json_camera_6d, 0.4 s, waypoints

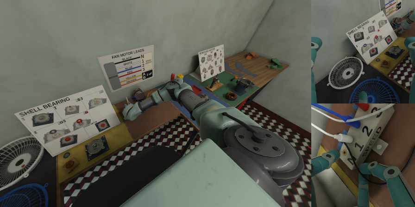R -211 79 807, -32 13 94, 40 92 1, 28, tips 0 -52 147, 3 0 142, -9 6 145. L -568 303 129, 2 -54 84, 98 -16 -13, 142, tips 0 82 147, 71 -41 147, -71 -41 147. Base. Head -33 48. Camera 676, 0 -67 -74
{"right": {"position": [-0.211, 0.079, 0.807], "rotation": [0.858, -0.376, 0.348, 0.398, 0.917, 0.011], "gripper": 0.028, "thumb": [0.000, -0.052, 0.147], "index": [0.003, 0.000, 0.142], "middle": [-0.009, 0.006, 0.145]}, "left": {"position": [-0.568, 0.303, 0.129], "rotation": [-0.205, -0.824, -0.529, 0.979, -0.160, -0.129], "gripper": 0.142, "thumb": [0.000, 0.082, 0.147], "index": [0.071, -0.041, 0.147], "middle": [-0.071, -0.041, 0.147]}, "base": [0.000, 0.000, 0.000], "head": [-0.572, 0.829]}

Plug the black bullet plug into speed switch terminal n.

{"right": {"position": [-0.213, 0.038, 0.767], "rotation": [0.859, -0.377, 0.348, 0.398, 0.917, 0.012], "gripper": 0.025, "thumb": [0.000, -0.052, 0.146], "index": [0.001, 0.000, 0.141], "middle": [-0.006, 0.006, 0.144]}, "left": {"position": [-0.568, 0.303, 0.129], "rotation": [-0.204, -0.824, -0.529, 0.979, -0.160, -0.128], "gripper": 0.142, "thumb": [0.000, 0.082, 0.147], "index": [0.071, -0.041, 0.147], "middle": [-0.071, -0.041, 0.147]}, "base": [0.000, 0.000, 0.000], "head": [-0.570, 0.829]}
